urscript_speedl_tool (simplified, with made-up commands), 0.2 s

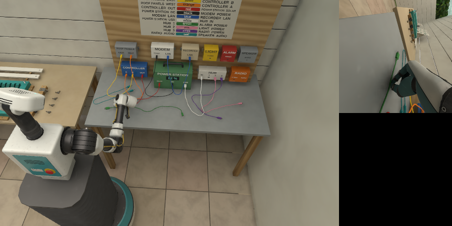R -338 1333 1077, 4 82 57, -100 0 6, 0, tips 15 39 124, 18 50 125, 6 43 68, -10 41 61, -22 40 55. Base. Camera 2168, 1 80 60, 100 -1 0

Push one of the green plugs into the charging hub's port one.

speedl(in_tool([0.068, -0.002, -0.047, 0.00, 0.00, 0.00]), a=5)
rq_move(254)
set_thumb([0.004, 0.038, -0.016])
set_index([0.007, -0.043, -0.020])
set_middle([0.000, 0.003, -0.005])
set_ring([-0.002, 0.002, -0.008])
set_little([-0.002, 0.001, -0.009])
set_base([0.000, 0.000, 0.00])
